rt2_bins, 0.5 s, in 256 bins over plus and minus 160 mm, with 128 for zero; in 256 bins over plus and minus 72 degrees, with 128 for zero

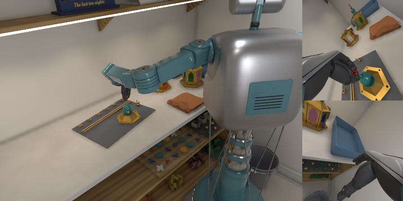R 399 -253 142, 0 0 -100, 100 0 0, 96, tips 15 -12 123, 21 106 124, 4 106 125. L 201 601 151, 0 1 -100, -93 37 0, 14, tips 15 -32 125, 22 -62 125, 4 -60 126. Base. Camera -878 512 733, 87 -4 -50, -8 -100 -6

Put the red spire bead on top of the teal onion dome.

0 128 128 128 128 128 128 0 128 128 128 128 128 128 128 128 128 131 128 122 129 128 128 254 128 128 128 128 128 128 128 128 128 128 128 128
